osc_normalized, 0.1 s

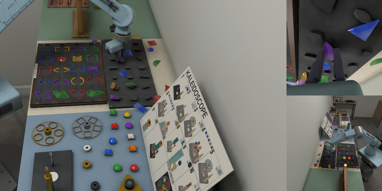R 607 -225 839, 0 0 -100, 100 -3 0, 22. Base. Camera -188 -1061 1672, 56 48 -68, 71 -70 8

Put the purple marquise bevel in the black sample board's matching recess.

[-0.035, 0.076, 0.018, 0.001, 0.000, 0.101, 0.52, 0.000, 0.000, 0.000]
